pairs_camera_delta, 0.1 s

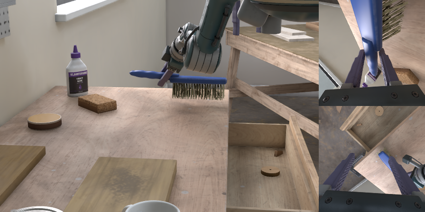R 259 -223 1553, 1 96 28, -83 16 -53, 80. L 10 -89 1641, -35 46 81, -17 82 -54, 32. Camera 449, -1 -96 -27

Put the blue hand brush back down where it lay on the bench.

R: position x=+0 y=+0 z=+0 | L: position x=-6 y=+14 z=+7 rotation rx=-0.3 ry=-1.8 rz=-1.1 grip=-32
